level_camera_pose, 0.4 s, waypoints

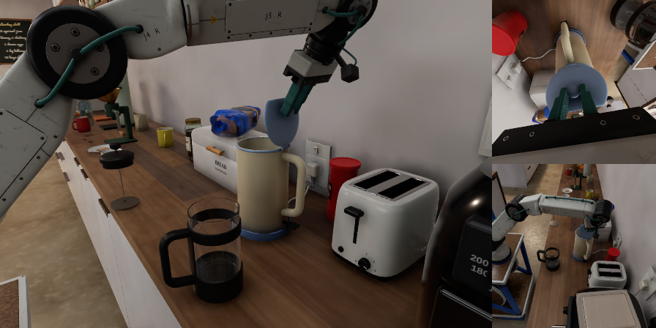R 95 113 667, -36 88 32, -67 0 -75, 23. Camera 436, -1 34 94, 100 2 0
R524528417464588532433500425023

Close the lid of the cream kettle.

R520528420468590529433500425015
